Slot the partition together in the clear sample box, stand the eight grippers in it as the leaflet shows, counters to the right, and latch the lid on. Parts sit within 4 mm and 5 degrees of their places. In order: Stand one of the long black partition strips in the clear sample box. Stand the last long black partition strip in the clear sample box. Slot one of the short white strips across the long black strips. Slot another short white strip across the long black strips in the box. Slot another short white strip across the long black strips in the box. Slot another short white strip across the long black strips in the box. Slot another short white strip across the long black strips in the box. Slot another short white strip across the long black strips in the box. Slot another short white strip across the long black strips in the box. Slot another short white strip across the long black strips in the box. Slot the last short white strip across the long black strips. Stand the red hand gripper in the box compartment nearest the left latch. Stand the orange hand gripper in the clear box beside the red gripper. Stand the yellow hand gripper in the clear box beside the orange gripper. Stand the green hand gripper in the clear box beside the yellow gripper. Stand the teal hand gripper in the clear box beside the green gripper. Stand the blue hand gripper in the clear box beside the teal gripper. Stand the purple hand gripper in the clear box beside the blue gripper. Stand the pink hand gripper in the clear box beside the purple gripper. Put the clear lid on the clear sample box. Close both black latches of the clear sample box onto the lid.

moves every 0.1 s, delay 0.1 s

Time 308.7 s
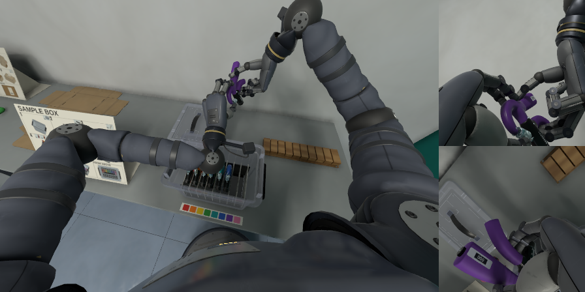C553 R516567366413547515549587507053t516512624i524579625m507580626r490543556l478541551e598566319 L510568352541522589531588464050t515487624i525421625m505422625r490460559l479461554e419565302

Rt500497500i500503500m500503500
Rt500497500i500504500m500504500 Lr500499498l500499499
Rt500496500i500506500m500505500r500499502l500499502
Rt499497500i500504500r500498504l500499504
Rt499499500r500499503l500499503 Lr499499499l500499499
Rr500499506l501499505 L497498500499500501500
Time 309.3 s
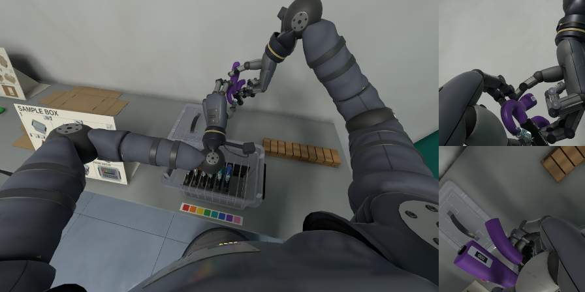C553 R516566366413547515549587507064t516507625i524586626m507586626r490541559l478540554e598566319 L510568352541522589530588464050t515487624i525421625m505423625r490458557l478459552e419565302

Rl501499504 L491496500496501502500
Rr500499505l501499504 L482492500492501503500
Rr500500502 L474489501489502505500e467477490
Rr500500502 L469486500486502506500e464468487
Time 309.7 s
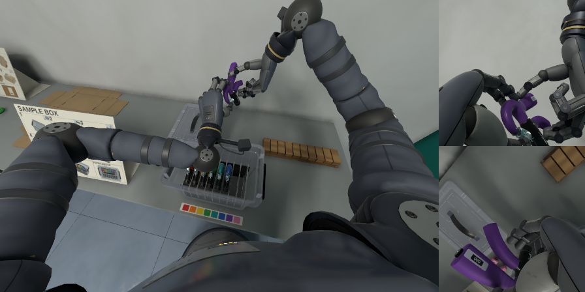C553 R516567366413547515549587507065t515507624i524586626m507587626r490541564l479539558e598566319 L506567353541529586528586458050t515487624i525421625m505423625r490458556l478458551e414562300

Rl500500501 L468484498485502506500e463465483
Re500498500 L473482494484503507500e466464480
L478480490484503508500e471462480
R504498498 L485479484484503507500e480462482
